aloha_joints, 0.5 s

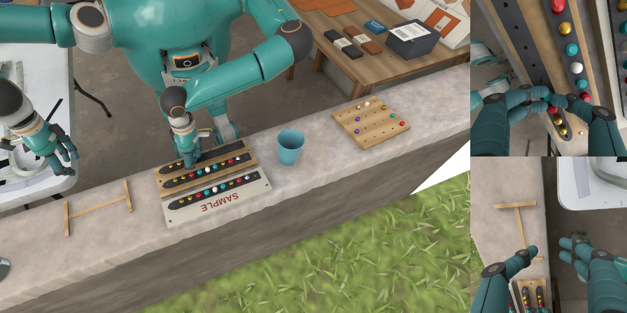R joints 90 118 -62 126 107 -78 -146, 381 -398 122, -1 1 -100, -100 0 1, 33, tips 0 -25 145, 12 24 146, -12 24 147. L joints 123 26 -88 95 -88 78 70, 428 -88 28, 0 1 -100, 91 -42 0, 1, tips 0 10 129, 12 -8 130, -12 -8 130. Torso joints 331. Base. Camera 901 -101 679, -55 16 -82, 36 93 -5
[2.144, 0.461, -1.528, 1.652, -1.533, 1.365, 1.217, 0.01, 0.000, 0.010, 0.129, 0.012, -0.008, 0.130, -0.012, -0.008, 0.130, 1.573, 2.051, -1.078, 2.200, 1.863, -1.355, -2.550, 0.26, 0.000, -0.025, 0.145, 0.012, 0.024, 0.146, -0.012, 0.024, 0.147, 0.331, 0.000, 0.000, 0.000]

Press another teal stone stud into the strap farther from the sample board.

[2.142, 0.460, -1.529, 1.652, -1.533, 1.364, 1.217, 0.11, 0.000, 0.016, 0.130, 0.012, -0.016, 0.131, -0.012, -0.016, 0.131, 1.573, 2.051, -1.078, 2.200, 1.863, -1.355, -2.550, 0.26, 0.000, -0.026, 0.145, 0.012, 0.024, 0.146, -0.012, 0.024, 0.147, 0.331, 0.000, 0.000, 0.000]
